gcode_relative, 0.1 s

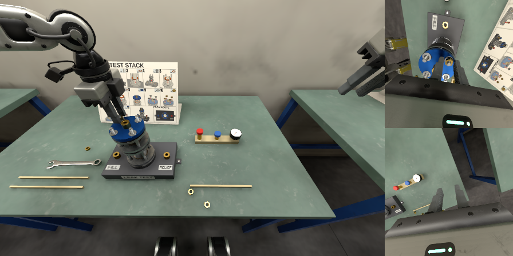R 401 -390 1125, 25 -5 -97, -20 -98 0, 29. L 420 223 1026, 0 0 -100, 100 -6 0, 24. Base. Head 0 46. Camera 121 0 1281, 70 0 -72, 0 -100 0

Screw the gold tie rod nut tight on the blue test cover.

T2 G91 G1 X0.0 Y0.0 Z0.0 A0.0 B0.0 C0.3 S13.4
